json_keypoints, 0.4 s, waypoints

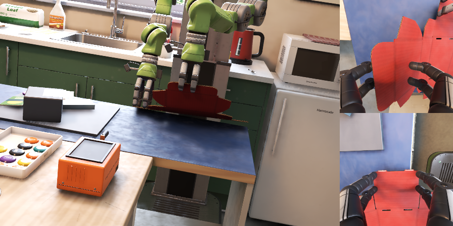R 447 -176 25, 30 0 -95, -95 -1 -30, 84, tips 18 -50 147, 18 51 146, -18 53 147, -18 -54 147. L 625 -11 146, 7 0 -100, -100 -1 -7, 48, tips 18 31 130, 18 -33 131, -18 -32 131, -18 32 130. Base. Camera 1889 56 452, -95 -8 -29, -13 98 14
{"right": {"points": [411.0, -175.9, 139.3, 496.9, -175.0, 40.6, 397.4, -176.5, 9.1], "thumb": [18.4, -49.6, 147.1], "index": [18.4, 50.7, 146.5], "middle": [-18.4, 52.7, 146.7], "ring": [-18.4, -53.5, 146.5]}, "left": {"points": [616.7, -10.4, 265.8, 591.1, -10.8, 143.6, 659.2, -10.3, 148.5], "thumb": [18.4, 31.3, 130.3], "index": [18.4, -33.0, 130.7], "middle": [-18.4, -31.7, 130.6], "ring": [-18.4, 32.1, 130.4]}, "base": [0.0, 0.0, 0.000]}

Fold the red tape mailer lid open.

{"right": {"points": [436.0, -177.1, 134.1, 494.0, -177.3, 19.9, 404.8, -177.7, 9.9], "thumb": [18.4, -36.1, 146.6], "index": [18.4, 28.0, 145.2], "middle": [-18.4, 29.3, 146.1], "ring": [-18.4, -27.5, 145.3]}, "left": {"points": [577.1, -6.2, 285.9, 551.1, -6.1, 164.1, 617.4, -5.6, 168.0], "thumb": [18.4, 31.6, 131.1], "index": [18.4, -31.3, 130.7], "middle": [-18.4, -31.3, 130.7], "ring": [-18.4, 31.3, 130.7]}, "base": [-0.2, 0.0, 0.000]}
